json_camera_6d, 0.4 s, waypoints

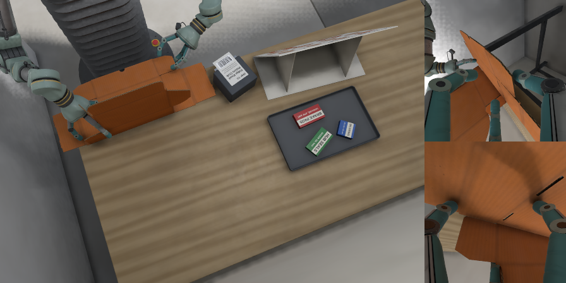R -405 -51 1166, 38 53 76, 87 -48 -11, 133, tips 0 -75 146, 65 37 146, -65 37 147. L -164 -307 1256, -67 71 20, 22 -7 97, 66, tips 0 41 147, 35 -20 146, -35 -20 147. Base. Camera 1956, 2 -27 -96
{"right": {"position": [-0.405, -0.051, 1.166], "rotation": [-0.304, -0.704, 0.642, 0.872, -0.477, -0.110], "gripper": 0.133, "thumb": [0.000, -0.075, 0.146], "index": [0.065, 0.037, 0.146], "middle": [-0.065, 0.037, 0.147]}, "left": {"position": [-0.164, -0.307, 1.256], "rotation": [-0.707, -0.700, 0.106, 0.217, -0.071, 0.973], "gripper": 0.066, "thumb": [0.000, 0.041, 0.147], "index": [0.035, -0.020, 0.146], "middle": [-0.035, -0.020, 0.147]}, "base": [0.000, 0.000, 0.000]}

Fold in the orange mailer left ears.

{"right": {"position": [-0.403, -0.048, 1.186], "rotation": [-0.312, -0.695, 0.648, 0.864, -0.491, -0.110], "gripper": 0.140, "thumb": [0.000, -0.081, 0.145], "index": [0.069, 0.032, 0.146], "middle": [-0.064, 0.043, 0.146]}, "left": {"position": [-0.188, -0.306, 1.192], "rotation": [-0.708, -0.699, 0.103, 0.217, -0.076, 0.973], "gripper": 0.065, "thumb": [0.000, 0.041, 0.147], "index": [0.035, -0.020, 0.146], "middle": [-0.035, -0.020, 0.146]}, "base": [0.000, 0.000, 0.000]}
